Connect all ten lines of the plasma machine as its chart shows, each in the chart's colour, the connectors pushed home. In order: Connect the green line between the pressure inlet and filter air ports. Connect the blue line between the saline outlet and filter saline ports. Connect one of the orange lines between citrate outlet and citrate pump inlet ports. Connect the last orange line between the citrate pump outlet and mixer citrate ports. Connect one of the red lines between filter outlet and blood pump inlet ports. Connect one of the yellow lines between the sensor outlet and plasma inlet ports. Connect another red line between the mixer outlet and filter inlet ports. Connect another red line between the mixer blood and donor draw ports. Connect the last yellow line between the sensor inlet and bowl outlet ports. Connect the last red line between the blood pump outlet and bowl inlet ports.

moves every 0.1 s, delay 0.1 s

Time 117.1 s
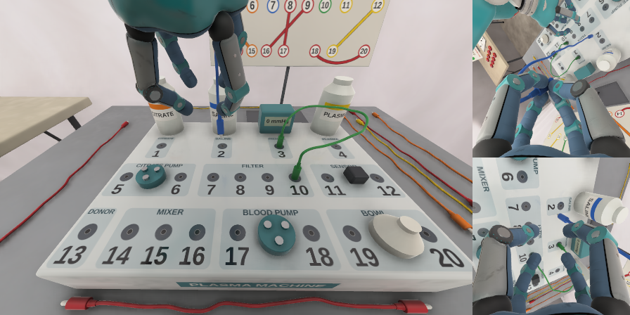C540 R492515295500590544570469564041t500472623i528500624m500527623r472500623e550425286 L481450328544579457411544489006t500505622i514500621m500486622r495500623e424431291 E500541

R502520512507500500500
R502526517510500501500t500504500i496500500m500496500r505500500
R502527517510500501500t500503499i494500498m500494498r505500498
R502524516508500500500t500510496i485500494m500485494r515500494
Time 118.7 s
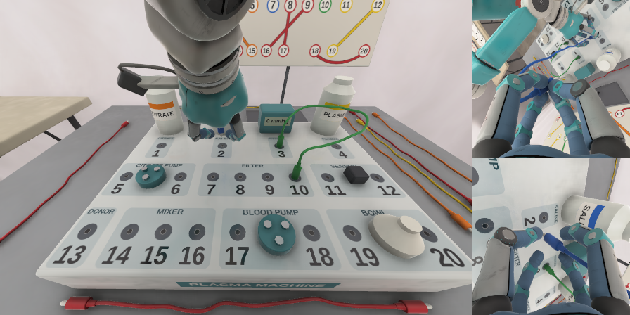C540 R494535311499581559570459558032t500477623i523500623m500523623r477500623e546441292 L481450328544579457411544489006t500505622i514500621m500486622r495500623e424431291 E500541

Rt500505500i495500500m500495500r505500500
hold
Rt500505500i495500500m500495500r506500500
Rt500505500i495500500m500495500r506500500
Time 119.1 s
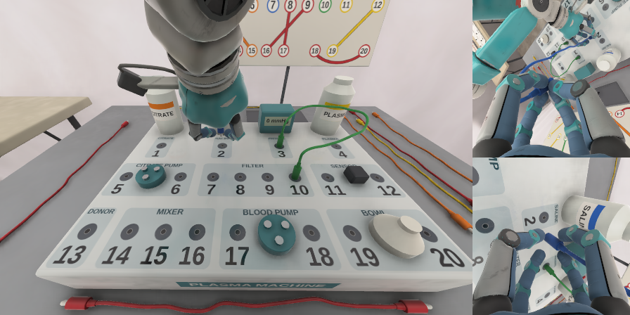C540 R494535311499581559570459558025t500481623i519500623m500519623r481500623e546441292 L481450328544579457411544489006t500505622i514500621m500486622r495500623e424431291 E500541

Rt500505500i495500500m500495500r505500500
Rt500504498i493500497m500494497r507500497
Rt500515491i477500486m500477486r523500485
Rt500524483i465500472m500466472r534500472
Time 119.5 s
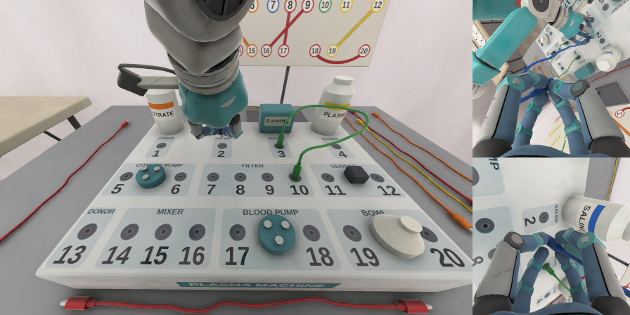C540 R494535311499581559570459558014t500487622i515500623m500515623r488500622e546441292 L481450328544579457411544489006t500505622i514500621m500486622r495500623e424431291 E500541

Rt500523482i464500467m500464468r532500470
Rt500515489i466500472m500469475r525500479
Rt500511492i469500476m500473480r521500483
Rm500474480
hold
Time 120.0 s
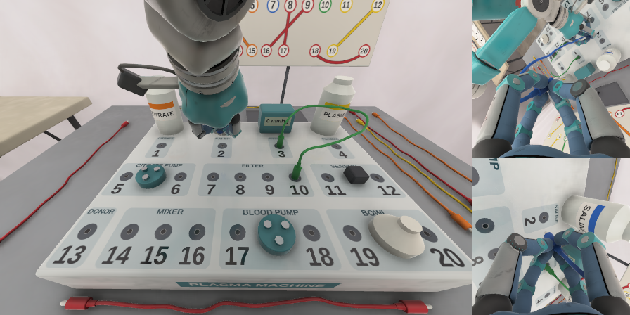C540 R494535311499581559570459558004t500494618i514500622m500511621r494500618e546441292 L481450328544579457411544489006t500505622i514500621m500486622r495500623e424431291 E500541

hold
Rt500515488i464500469m501469473r526500477
Rt500516488i463500468m501468472r527500476
Ri463501467m501468471r527500475
Rm501468471
Rm501468471
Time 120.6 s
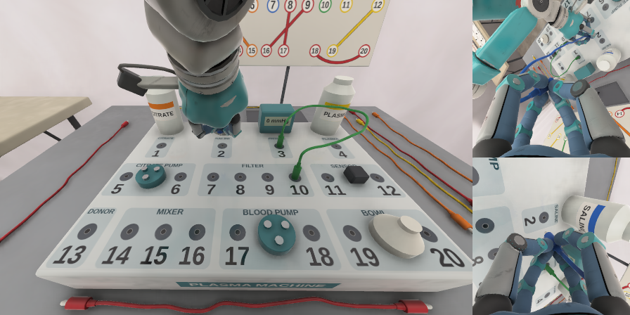C540 R494535311499581559570459558004t500494618i514500622m500511621r495500618e546441292 L481450328544579457411544489006t500505622i514500621m500486622r495500623e424431291 E500541

Ri463501466m501468471
Ri463501466m501468471
R500499501498500500500t501512492i468501474m502472478r523500481 L496502497
R500501505495500500500t501509494i471501478m502475482r519500485 L489510494
R499504510490500500500t501507496i473501481m502478485r517500488 L480519491
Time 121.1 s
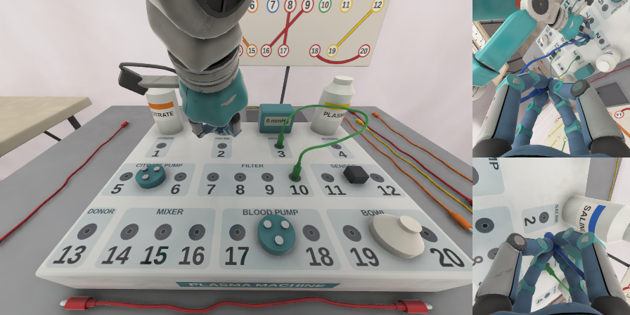C540 R493535311499582557570460559004t500494618i514500622m500511621r494500618e546441292 L479451327544579457411544489006t500505622i514500621m500486622r495500623e422431291 E500541

R499506514486501499500t501506497i475501484m502480487r515500490 L473527488
R500506516483501500500t501505498i476502485m503481488r514500491 L469531487
R499506517482500500500t501505497i478502485m503482488r513500491 L468532486
R499507515485499500500t501504497i477502485m503483489r512500492 L472528487
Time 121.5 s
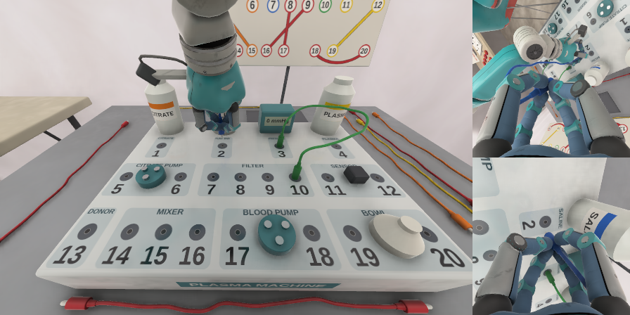C540 R493538317500593538571474565006t500493619i514500622m500512621r494500619e552445295 L468464323544579458411544489006t500505622i514500621m500486622r495500623e406435288 E500541

R499509510489499500500i478502485m503483489 L477522489
R500508506493500500500t501504498i478502486m503483489r511500492 L485513492
R501507502t501503499i479502487m503484490r511500493 L495505496
R500505499t501503499i479502487m503484490
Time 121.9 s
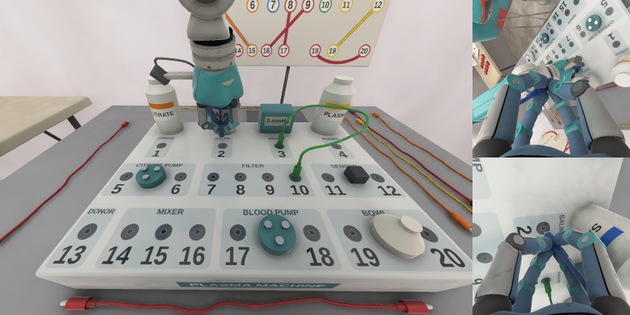C540 R493542321500597523571484569006t500492619i514500622m500512621r494500619e555452297 L459473319544579458411544489006t500505622i514500621m500486622r495500623e394439283 E500541

Rt501503498i479502487m503484490
Rt501504498i479502487m503484490 L500498499
Rt501504498i478502486m503483490r512500492
Rt501504498i478502486m503483489
R501498499502500500500t501504498i477502485m504482489r513500491 L500498499
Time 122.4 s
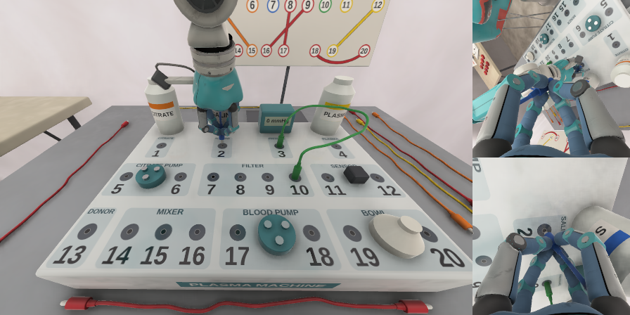C540 R493544321500597523570484569006t500492619i514500622m500512621r494500619e554453297 L459473319544579457411544489006t500505622i514500621m500486622r495500623e394439283 E500541

R500499498505500500500t501505497i477502484m504482488
R499499496507500499500t501505497i476502484m504481488r514500490
R499499494509500498500t501505497i476502484m504481488
R499500495510500498500t501505497i475502483m504480487r515500489
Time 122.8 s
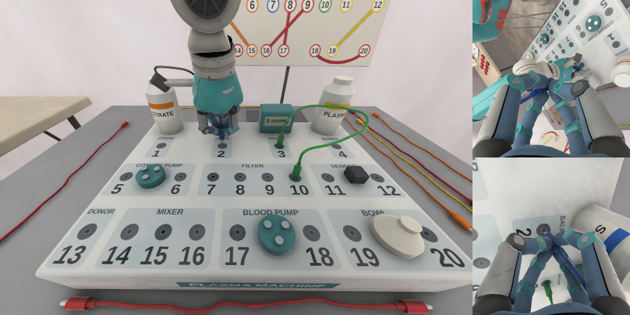C540 R493544321500596529570479568006t500492619i514500622m500512621r494500619e553452297 L459473319544579457411544489006t500505622i514500621m500486622r495500623e393439283 E500541

R499502496508500498500t501505497i475502483m504480487
R500503497505500499500t501505497i475502483m504480487
R500505498t501505498i475502483m504480487
R500505499t501505498i475502483m504480487
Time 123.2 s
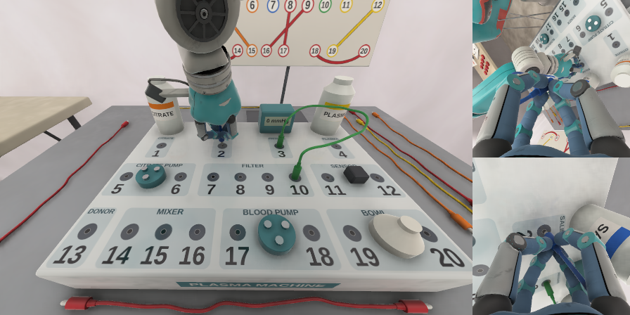C540 R493545319503592540570469565006t500492619i514500622m500512621r494500619e549451295 L459473319544579457411544489006t500505622i514500621m500486622r495500623e394439283 E500541

R500504499t501505497i475502482m504480486
R500503499t501505497i475502483m504480487
Rt501507496i473502481m504478485r517501488
Rt501507496i473502481m504477484r517501487
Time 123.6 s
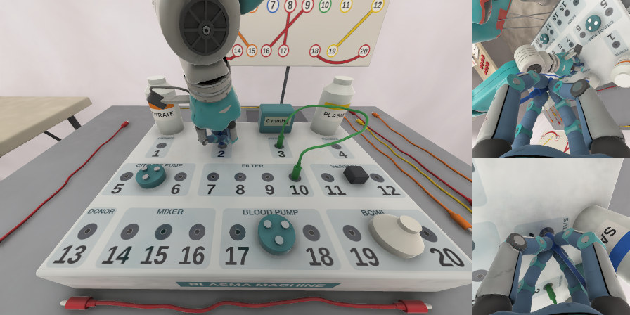C540 R492547319503591541570469565006t500492619i514500622m500512621r494500619e548452295 L459473319544579458411544489006t500505622i514500621m500486622r495500623e394439284 E500541

Rt501507496i473502481m504478484
Rt501507496i473502481m504478484r517501487
Rt501516488i462502464m503467470r528500473
Rt501524479i457501448m502460455r534500459
R500501500t501524478i457501445m502460453r535500458
R499503500t501523479i456501444m502461454
R499507500t501522480i457501446m502461454
R499510500t501522481i457501447m502461455
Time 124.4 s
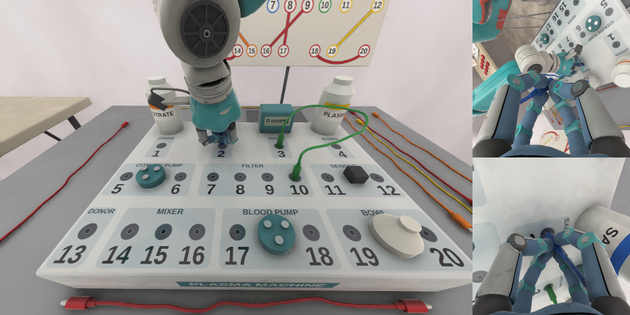C540 R492548319503591541570469565002t500494618i514500622m500510620r495500618e548453296 L459473319544579458411544489006t500505622i514500621m500486622r495500623e393439284 E500541

R498512499t501522481i457501447m502461455
R498511499t501522481i457501446m502461454
Rt500524476i457500451m500461455r534500460
R498509499
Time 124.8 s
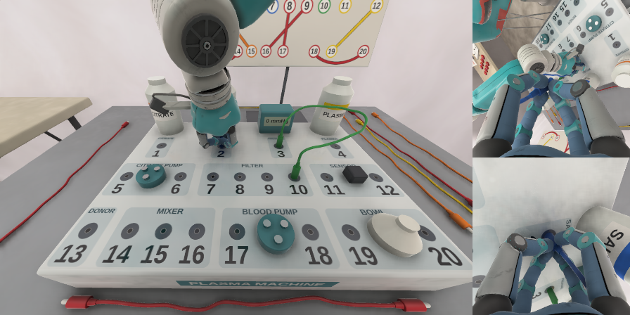C540 R492549320503591541570469564002t500494618i514500622m500510620r495500617e547454296 L459473319544579458411543489006t500505622i514500621m500486622r495500623e393439284 E500541

R498506499
R498503499e497500499
R498501499
hold
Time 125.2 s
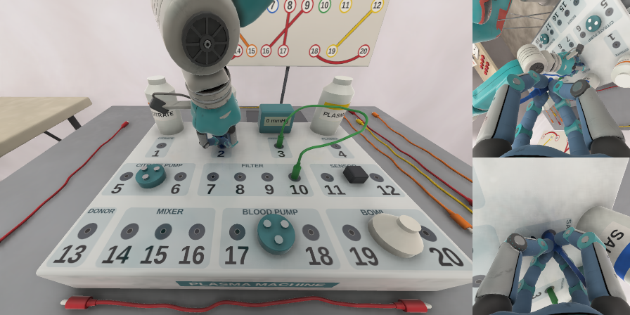C540 R492549319503591541570469564002t500494617i515500622m500510620r495500617e547453295 L459473319544579458411543489006t500505622i514500621m500486622r495500623e393439284 E500541

hold
Rt500520483i462500466m500466468r529500471
Rt500507495i484500492m500486492r512500492
Rt500499500i500500501m500501500r499500500
Rt500498500i502500500m500501500r498500500
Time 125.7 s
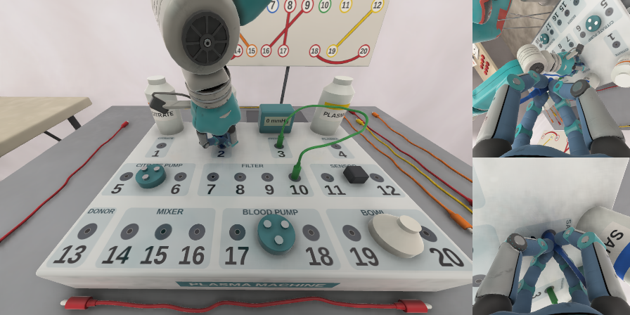C540 R492549319503591541570469564003t500494618i515500622m500511620r495500618e547453295 L459473319544579458411544489006t500505622i514500621m500486622r495500623e393439284 E500541

Rt500497500i503500500m500502500r497500500
Rt500497500i503500499m500502499r497500500
hold
Ri501500500r498500500
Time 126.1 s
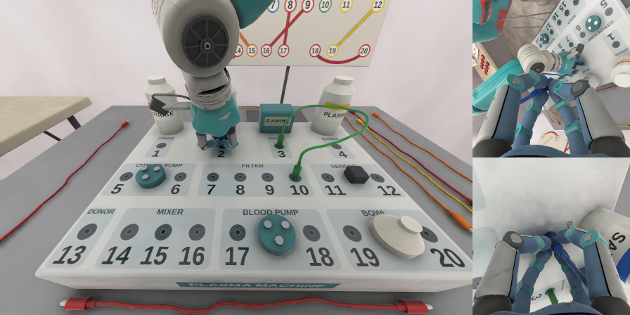C540 R492550319503591540570469565011t500490618i518500622m500515621r492500618e547453295 L459473319544579457411544489006t500505622i514500621m500486622r495500623e394439283 E500541

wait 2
R500498499
R500494497m500499499
R500488494
R499478488m500498499
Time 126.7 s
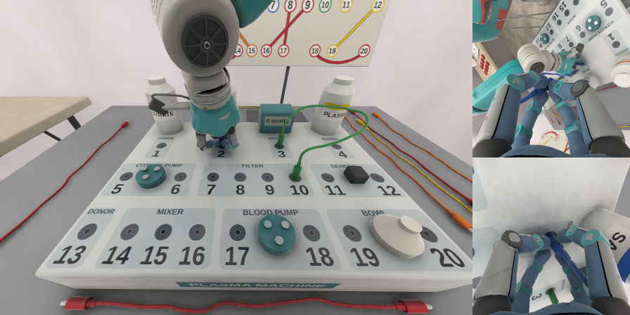C540 R492549319503591540570469565014t500489618i519500622m500516621r490500618e547453295 L459473319544579457411544489006t500505622i514500621m500486622r495500623e394439283 E500541

R499469482t500498501i501500500m500501501r497500502
R500461477t500494503i502500500m500503502r493500503
R502457473499500500500t500489504i505500501m500508503r488500504
R507456475497500500500t500486503i509500501m500511502r485500503
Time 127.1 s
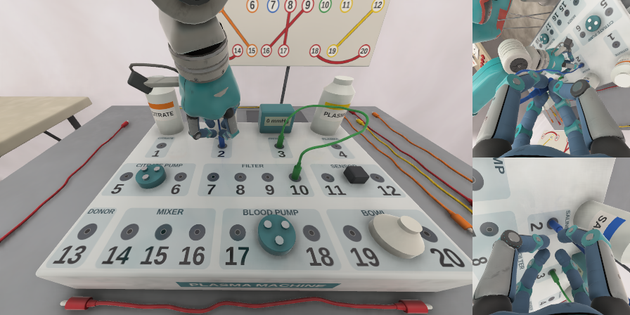C540 R492537312502591541570469565016t500487619i520500622m500516621r487500619e549443293 L459473319544579457411544489006t500505622i514500621m500486622r495500623e394439283 E500541

R514459479495501500500t500488502m500510501r488500502
R527469484492502501500m500507501 L501500499
R539479488490502502500r496500501e545484498 L503503497
R547489490488502502500 L510511494
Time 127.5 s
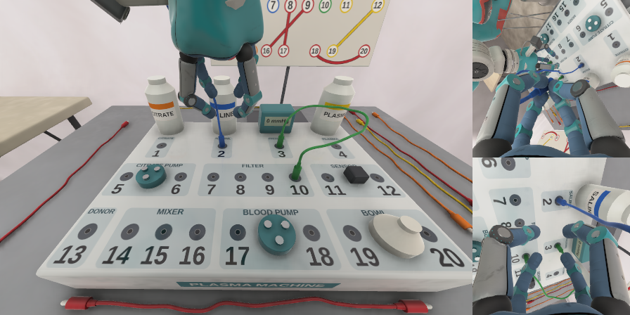C540 R499520303502594534571475566041t500473623i528500623m500527623r473500623e559430291 L459473319544579458411544489006t500505622i514500621m500486622r495500623e394439284 E500541

R552496491488503502500 L516520489
R554500491488503502500 L522529485499500500500
R555500491487502501500 L527535482
R555499490487502501500e558505483 L528538481
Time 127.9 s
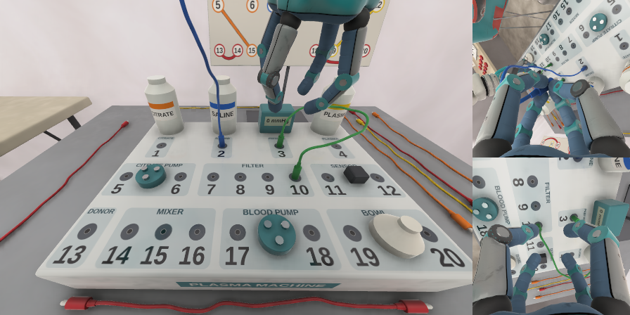C540 R521517299500599517574489567043t500472623i528500623m500528623r472500623e585429290 L466482315544579457411544489006t500505622i514500621m500486622r495500623e394442285 E500541

R555499490488503502500e555506478 L528538482
R555499490488503502500e554508474 L525539483
R556499491487502501500e550510471 L521540486
R555499491487502501500e545511468 L517543488
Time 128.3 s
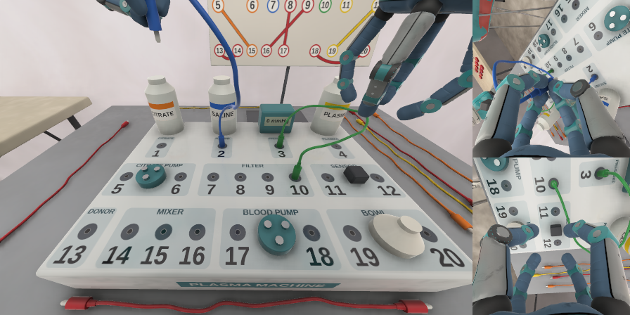C540 R545518295497600498576504564043t500472623i528500623m500528623r472500623e610432281 L478500308544579457411543489006t500505622i514500621m500486622r495500623e397449288 E500541

R555500491488503502500e540511466 L514545490
R555499490488502502500e535510465 L513547491500500499500
R555500490488502501500e528510468 L512547491
R553503491488502501500e522510473 L509544493500500500500
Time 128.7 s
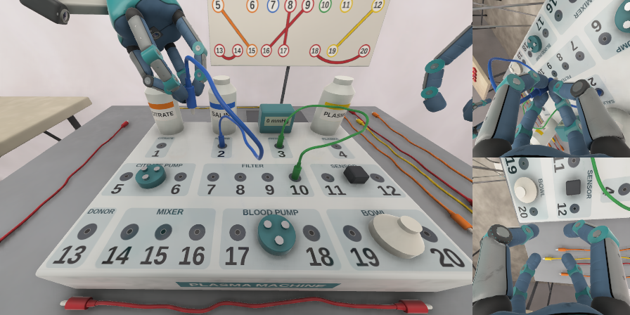C540 R570517291494598479578518560043t500472623i528500623m500528623r472500623e629436265 L485520304544578456411544489006t500505622i514500621m500486622r495500623e401459292 E500541

R550507492488502501500 L507537495
R549515492488502501500 L505531497
R547523492488502501500 L501525498
R545527492488502502500 L500517499
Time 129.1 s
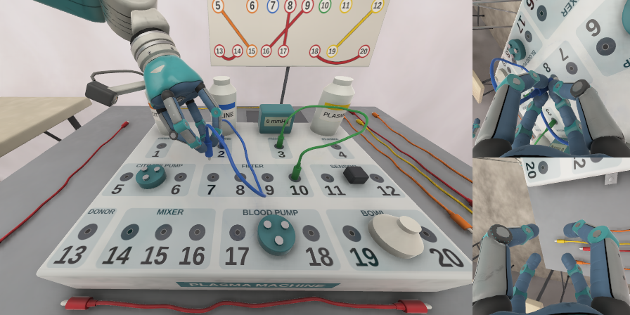C540 R592522287491592461580530553043t500472623i528500623m500528623r472500623e637441255 L488538301544578456411544489006t500505622i514500621m500486622r495500623e405469294 E500541

R546529492488502502500 L500510500
R547530492488502501500e500516509 L500504500
R547530492488502501500e498519513
R546529493488502501500e497522514
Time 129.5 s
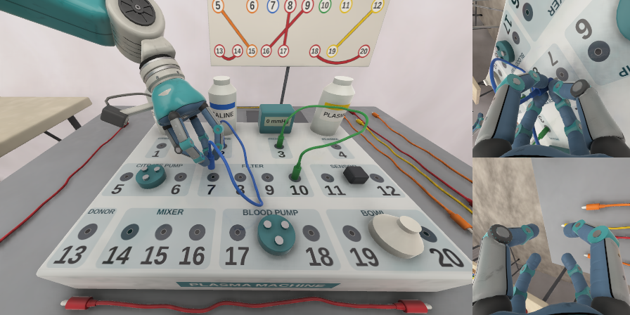C540 R612535284486582445580542543043t500472623i528500623m500528623r472500623e639449256 L488544302544578456411544488006t500505622i514500621m500486622r495500623e406473294 E500541

R546529492488502501500e495526517
R547529492489502501500
R547529492491502501500 L500499499
R545528492495501501500
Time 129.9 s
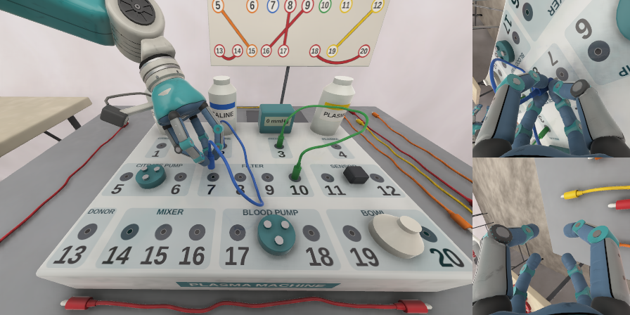C540 R633548280482571431580551531043t500472623i528500623m500528623r472500623e637460263 L488543302544578456411544489006t500505622i514500621m500486622r495500623e406473294 E500541

R541525493
R532519494500499499500
R521512496
R510505498
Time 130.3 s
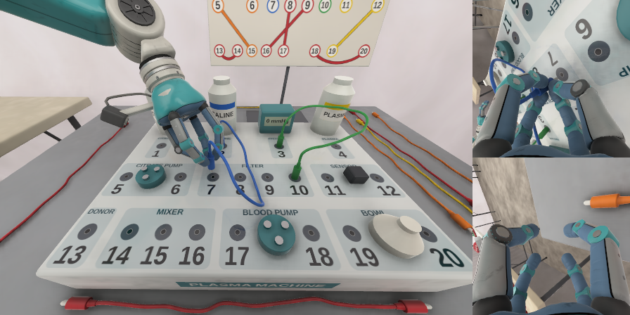C540 R650559278481567428580553528043t500472623i528500623m500528623r472500623e634476267 L488544301544578456411544488006t500505622i514500621m500486622r495500623e406473294 E500541

R503500499
hold
hold
hold
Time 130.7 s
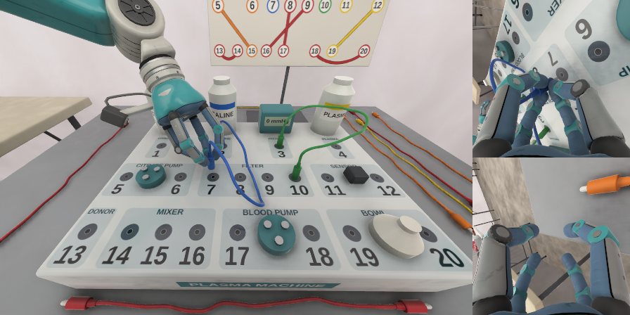C540 R653561277481567428580553528043t500472623i528500623m500528623r472500623e634478267 L488544301544578456411544488006t500505622i514500621m500486622r495500623e406473294 E500541

L500502499499500498500
L500504499497500495500
L499505499497500495500
L499506499498500496500
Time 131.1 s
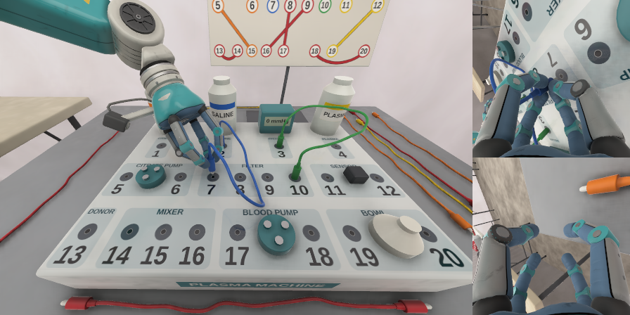C540 R653561277482567428580552528043t500472623i528500623m500528623r472500623e634478267 L488545301548575454413548487006t500505622i514500621m500486622r495500623e405475293 E500541

L500506499
L501506499
L500505500
L499504499
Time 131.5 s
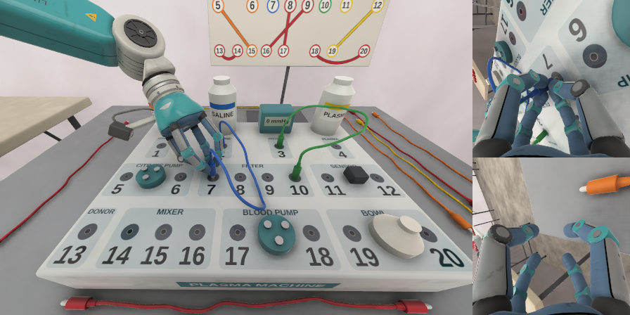C540 R653561277482567428580552528043t500472623i528500623m500528623r472500623e634478267 L489548302550573453414550487006t500505622i514500621m500486622r495500623e405479293 E500541

L500503498t500486491i481500489m500519489r522500484
Lt500485489i479500486m500521486r525500481
L500502499t500483488i476500484m500523484r527500478
hold
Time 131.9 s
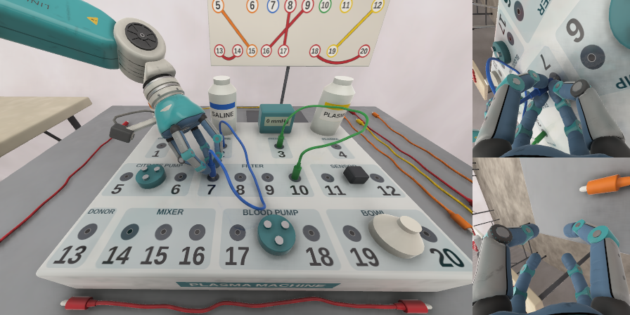C540 R653561277482567428580552528043t500472623i528500623m500528623r472500623e634478267 L488549302550573453414550487005t500505621i514500621m500486621r495500623e405480293 E500541

Li477500485m500523485
Lt500480485i472500480m500527480r531500472
Lt500471472i461500461m500538462r540500451
Lt500468467i459500454m500541455r542500443
L500503499m500541454r542500442
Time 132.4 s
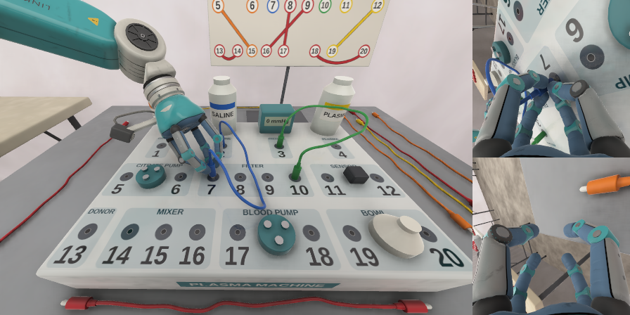C540 R653561277482567428580552528043t500472623i528500623m500528623r472500623e634478267 L488549302550573453414550487003t500503620i514500621m500487621r495500623e405480293 E500541

L500506499
L500510499
L500513499i459500453
L500513499m500541453
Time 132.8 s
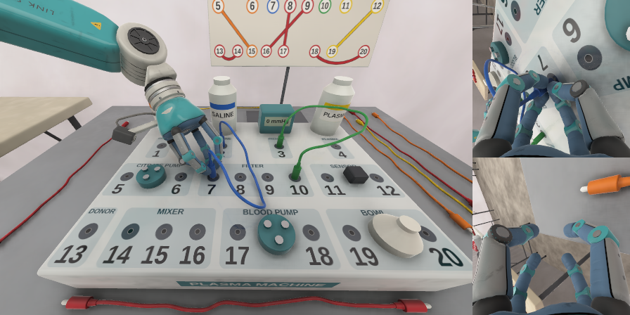C540 R653561277482567428580552528043t500472623i528500623m500528623r472500623e634478267 L488550302550573453414550487003t500503620i514500621m500487621r495500622e405481293 E500541

L499512499t500470468
L499511499
L499509499
L500506499
L500503499
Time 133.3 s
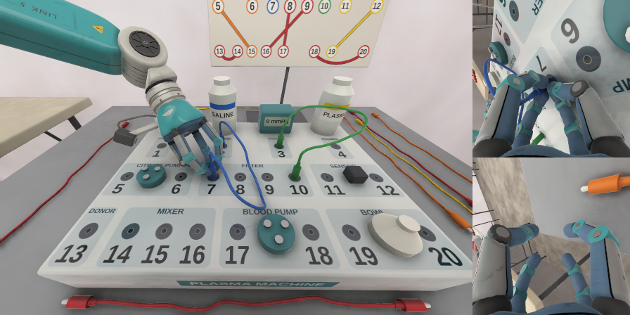C540 R653561277482567428580552528043t500472623i528500623m500528623r472500623e634478267 L488550302550573453415550487003t500503620i514500621m500487621r495500622e406481293 E500541

hold
L499502499
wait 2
Lt500482486i473500480m500527480r529500475
Lt500499500i499500500m500501500r501500500
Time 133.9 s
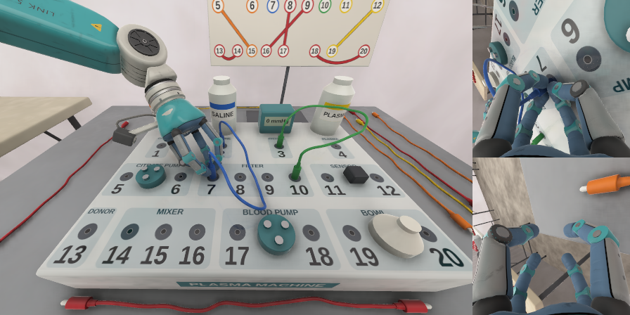C540 R653561277482567428580552528043t500472623i528500623m500528623r472500623e634478267 L488550302550573453414550487003t500503620i514500621m500487621r495500622e405481293 E500541

Lt500502500i501500500m500499500r499500500
Lt500503500i502500500m500498500r498500499
Lt500502499i503500500m500497500r497500500
Lt500509500i508500500m500492500r487500500
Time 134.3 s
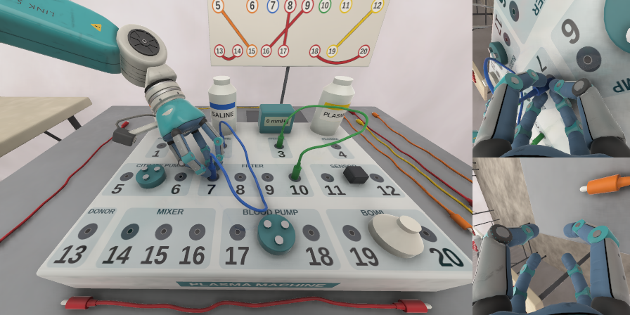C540 R653561277482567428580552528043t500472623i528500623m500528623r472500623e634478267 L488550302550573453414550487009t500507621i517500622m500484622r494500623e405481293 E500541

Lt500512502i512500501m500488501r481500501
L499502500t500513502r479500501
R500499500 Lt500514504i504500501m500496501r479500503
Lt500515505i497500501m500502501r479500504
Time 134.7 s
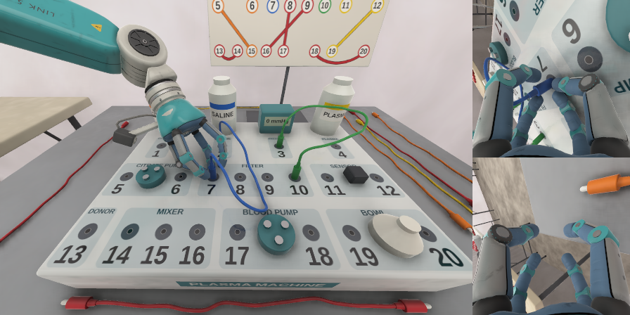C540 R653561277482567428580552528043t500472623i528500623m500528623r472500623e634478267 L489550302550573453414550487024t500512619i526500622m500474622r488500619e405481293 E500541

L498502501t500512505i498500501m500502501r485500505
L496500502t500508503i496500500m500504500r493500504
L494494504t500501501i492500497m500508497r500500502
L491485507t500491496i479500490m500520490r514500494
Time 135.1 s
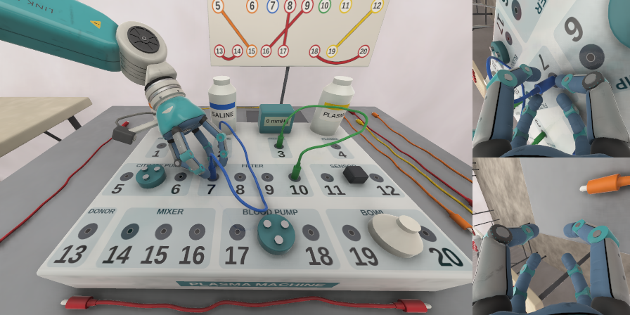C540 R653561277481567428580552528043t500472623i528500623m500528623r472500623e634478267 L488549302550573453414550487028t500516621i525500623m500475623r481500620e405480293 E500541

L489473510t500481490i471500483m500528483r526500485
L486465512t500506503i504500503m500495503r495500503
L484462514t500513506i514500508
L484464514r486500507
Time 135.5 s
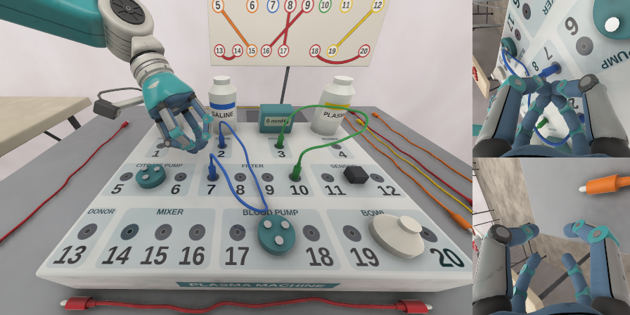C540 R653561277482567428580552528043t500472623i528500623m500528623r472500623e634478267 L484539306550573454414550487004t500509618i507500616m500492616r492500616e402474292 E500541

L488471512
L492480508
L495489504
hold
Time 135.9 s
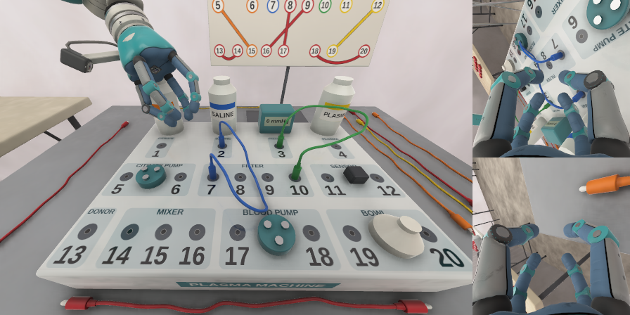C540 R653561277482567428580552528043t500472623i528500623m500528623r472500623e634478267 L478527311549573453414549487030t500521623i521500623m500479623r479500623e399467291 E500541

L500498499
hold
hold
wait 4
B498500505
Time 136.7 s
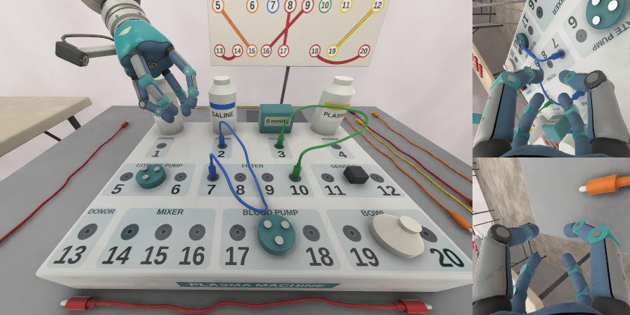C540 R653561277482567428580552528043t500472623i528500623m500528623r472500623e634478267 L478526312550573453414550487030t500521623i521500623m500478623r479500623e398467291 E500541

L500499499 B493500518
L499499498 B487500537
R499498499 B482500551
B480502556
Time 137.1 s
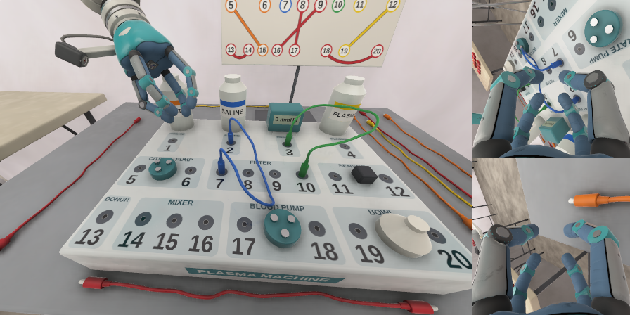C540 R653561277481567428580552528043t500472623i528500623m500528623r472500623e635478266 L477526312549573453414550487030t500521623i521500623m500478623r479500623e399467294 E500541

L500499500 B482504555
B486505549
B492506535
hold
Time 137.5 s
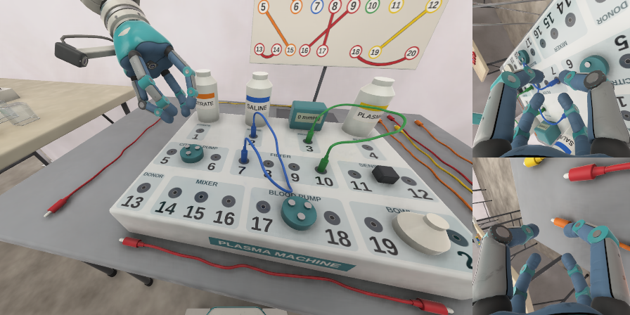C540 R653561278482567428580552528043t500472623i528500623m500528623r472500623e634478267 L477526312550573453414550487030t500521623i521500623m500478623r479500623e399467293 E500541

hold
R501499498 L502499499
hold
hold
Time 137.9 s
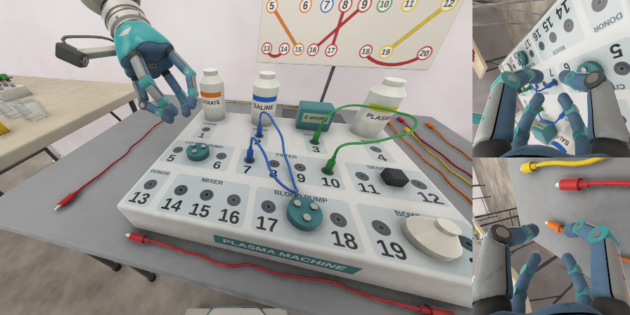C540 R653561277482567428580552528043t500472623i528500623m500528623r472500623e634478267 L478526312550573453414550487030t500521623i521500623m500478623r479500623e398467291 E500541

hold
hold
hold
hold
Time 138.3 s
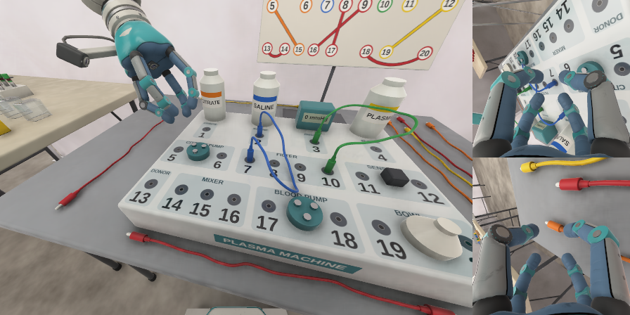C540 R653561277482567428580552528043t500472623i528500623m500528623r472500623e634478267 L478526312550573453414550487030t500521623i521500623m500478623r479500623e398467291 E500541

R499501494t500501500i498500500m500498500r502500500 B500500500
R497505489500499500500t500504500i495500500m500495500r505500500
R496508483t500501500i499500500m500499500r501500500
R496510482499499500500t500506498i491500497m500491497r509500497
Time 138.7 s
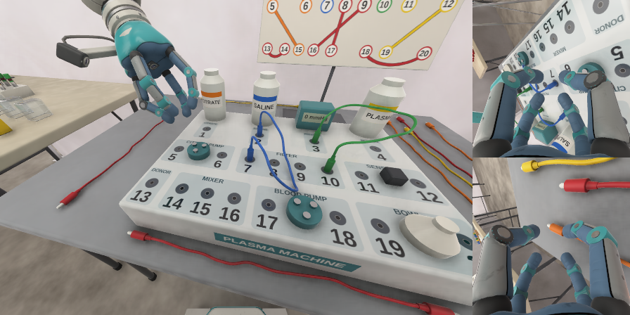C540 R652563274482567428580553529038t500474623i526500623m500526623r474500623e635477266 L478526312550573453414550487030t500521623i521500623m500478623r479500623e398467291 E500541

R497512486t500502500i498500500m500498500r502500500
R498512491500499500500t500506498i490500497m500490497r509500497
R498509495t500512495i482500492m500482492r518500492
R499506497t500499501i502500501m500502501r498500501
